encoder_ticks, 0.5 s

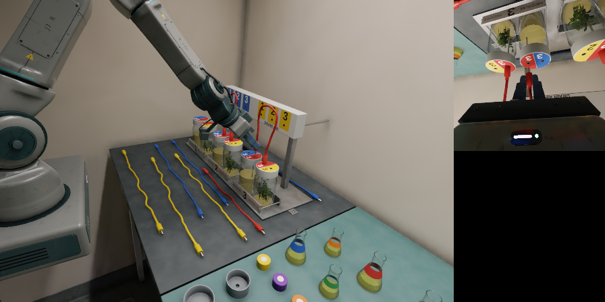R joints -27 30 -34 119 -46 -14 59, 644 -24 187, 69 -7 -72, 10 99 0, 12. Torso joints 596. Base. Camera 231 -598 495, 44 79 -43, 89 -46 6
1739,2385,1658,3407,1520,1892,2715,12,596,0,0,2048

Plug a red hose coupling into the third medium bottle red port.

1752,2413,1669,3404,1527,1875,2716,0,596,0,0,2048
